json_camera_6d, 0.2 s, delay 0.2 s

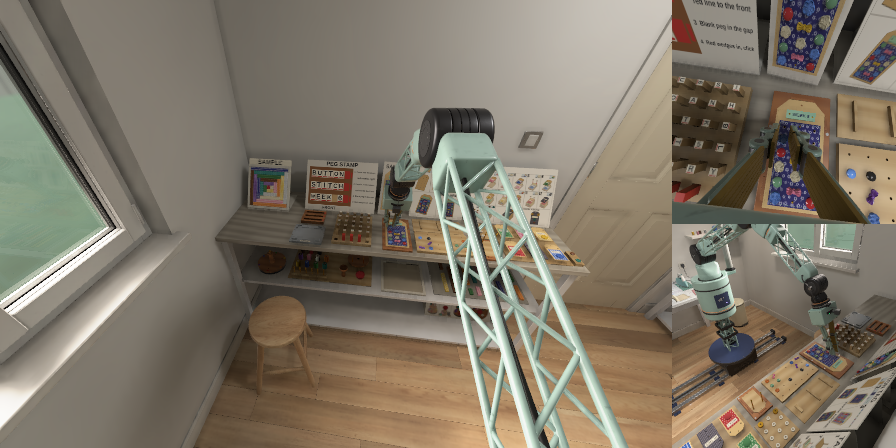R 276 -9 1298, 5 52 85, 99 8 -10, 20. Base. Camera 821, 0 -81 -59
{"arm": {"position": [0.276, -0.009, 1.298], "rotation": [0.124, -0.852, 0.509, 0.991, 0.082, -0.103], "gripper": 0.020}, "base": [0.000, 0.000, 0.000]}

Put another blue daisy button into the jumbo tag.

{"arm": {"position": [0.276, -0.002, 1.304], "rotation": [0.126, -0.853, 0.506, 0.991, 0.082, -0.109], "gripper": 0.016}, "base": [0.000, 0.000, 0.000]}
